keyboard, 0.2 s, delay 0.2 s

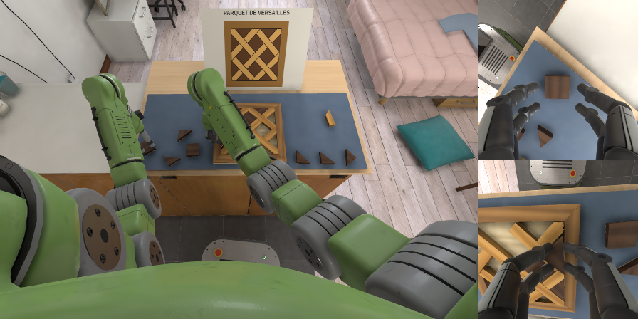R -60 683 418, 10 99 0, -99 10 0, 13, tips 19 -15 146, 18 14 146, -18 15 146, -18 -15 146. L -349 689 405, 0 100 0, -60 0 80, 59, tips 18 37 147, 18 -38 147, -18 -37 147, -18 37 147. Base. Head 5 64. Camera 755, 0 90 43, 100 0 0

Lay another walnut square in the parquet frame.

R> a1 f1 x13 L> f5 s1
